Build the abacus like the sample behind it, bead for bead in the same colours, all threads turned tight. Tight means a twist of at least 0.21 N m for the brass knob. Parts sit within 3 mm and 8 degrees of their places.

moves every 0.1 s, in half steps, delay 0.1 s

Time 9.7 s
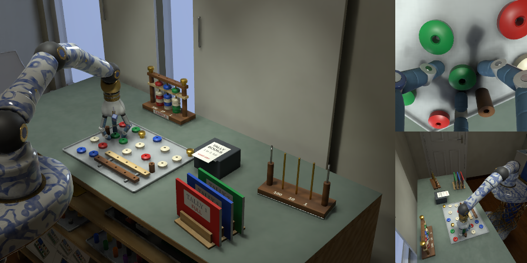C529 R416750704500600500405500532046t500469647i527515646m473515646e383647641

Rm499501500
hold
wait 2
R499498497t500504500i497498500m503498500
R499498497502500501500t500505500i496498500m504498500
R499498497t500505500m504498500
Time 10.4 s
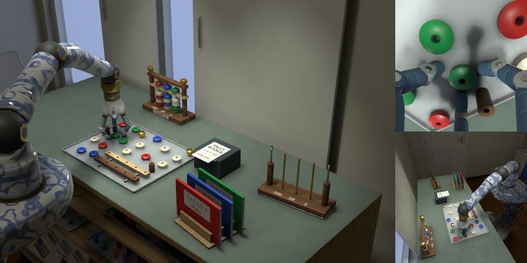C529 R416750704500600500405500532044t500470647i526515646m474515646e383646641

Rt500505500i496498500m504498500
Rt500505500i496498500m504498500
Rt500505500i496498500m504498500
Rt500505500i496498500m504497500
Rt500505500i496498500m504497500
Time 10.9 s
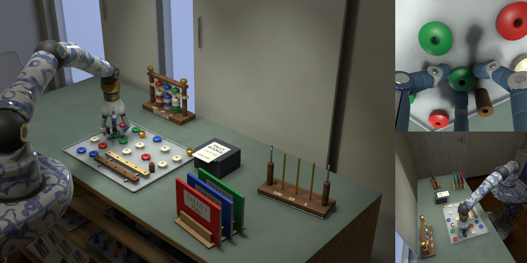C529 R416750704500600500405500532031t500478647i521512646m479513646e383646641

Rt500502499i498499499m502498499
Rt500506497i493495496m507496496
R500496500t500509495i488493493m512493493
R504476497t500511495i487492493m514492493
R513456489500502500500i488494495m513492494
R539446467500506500500t500509496
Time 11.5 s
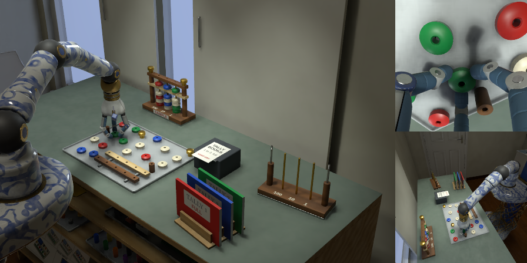C529 R416748703500600500405500532027t500480646i519510645m480512646e383645640

R566446442500512500500
R587448424500516500500i488495495
R596448416498518499500e536444467
R600450413497522501500e537454466
R602452414499524502500e542460466
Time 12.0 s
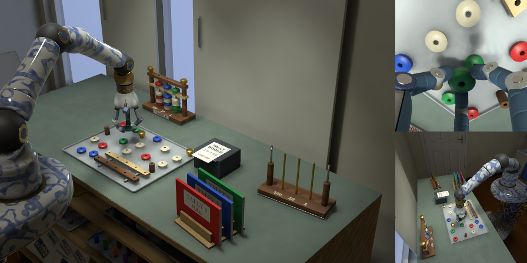C529 R436733686500600501410500544027t500480646i518510645m480512646e391627632

R602454414500526500500
R602454414498526499500
R602456414498528499500i488496495m513491494
R603458412500528500500
R600460413500528500500e549494470
